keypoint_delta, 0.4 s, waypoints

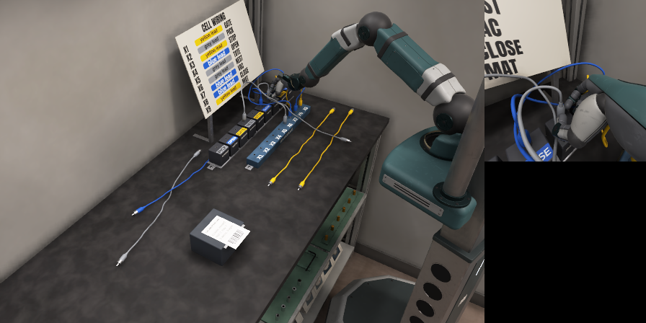R 104 949 1586, -62 79 5, 2 -4 100, 5, tips 18 32 106, 18 59 107, 7 44 69. Base. Camera 1027, 0 63 77, 100 0 0

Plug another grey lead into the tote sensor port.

R503503496478481496483483513t499496500i499508500m500500505 B500500500
